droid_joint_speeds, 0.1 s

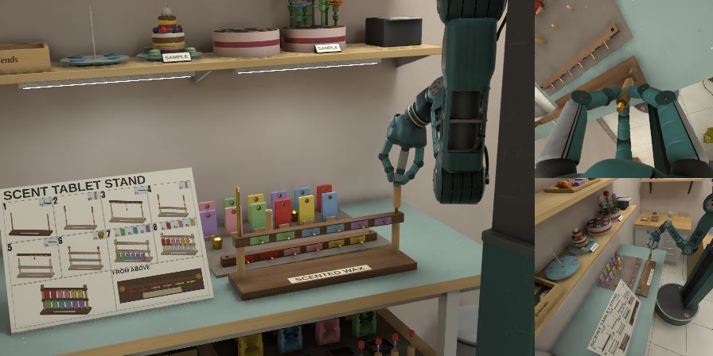R joints 41 -1 128 41 -91 138, 387 -138 211, 19 6 -98, -94 -26 -20, 12, tips 0 -13 151, 13 7 152, -13 7 151. Torso joints 784. Base. Camera -725 952 667, 81 -52 -28, -55 -83 -3

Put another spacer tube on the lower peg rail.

[0.00, -0.06, -0.11, 0.00, 0.14, -0.11, 1.00, 0.000, 0.000, 0.000, 0.000, 0.000, 0.000, 0.000, 0.000, 0.000, 0.000, 0.000, 0.000, 0.00]
